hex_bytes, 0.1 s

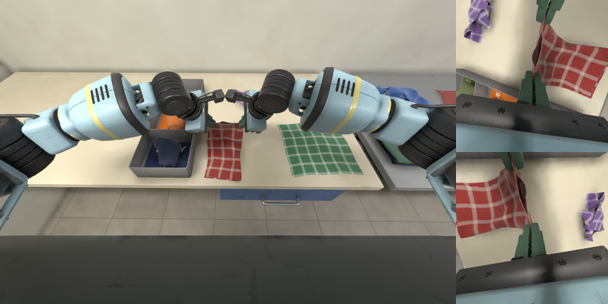R 50 403 414, -28 87 41, 0 -43 90, 2. L -55 398 409, 34 84 43, 1 45 -89, 2. Base. Head 0 54. Camera 1350, 0 81 59, 100 0 0

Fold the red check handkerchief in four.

7D58138997E98007F8FFF7C57EB893814800806FFE800800800800800
